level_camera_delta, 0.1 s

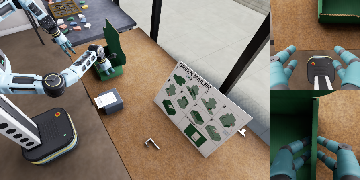R -171 795 767, 25 96 14, 51 0 -86, 5, tips 19 -11 129, 19 10 128, -19 9 128, -19 -15 130. L -461 710 909, 23 97 13, 48 0 -88, 83, tips 19 50 131, 19 -50 131, -19 -50 131, -19 51 131. Base. Camera 1629, 0 79 61, 100 1 0

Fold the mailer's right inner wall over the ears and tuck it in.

R500504500500500500495t500505498i500496499m500499500r500499500 L501500500500500500501t500500500i500500500m500500500r500500500 B500500500
